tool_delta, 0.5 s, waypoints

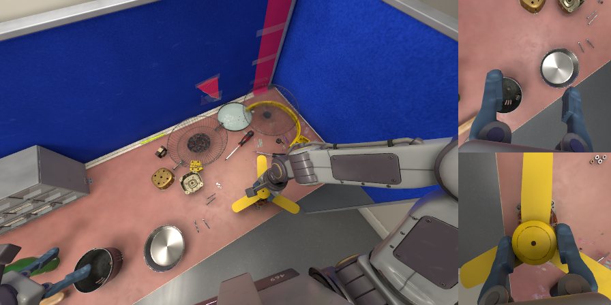R 119 546 100, -14 98 -15, -69 1 72, 49. L -350 408 -81, 11 91 41, 93 5 -37, 72. Base. Head -17 66. Camera 715, 0 91 41, 100 0 0

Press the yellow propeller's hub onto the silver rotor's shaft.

R495500501500500500491 L500500500
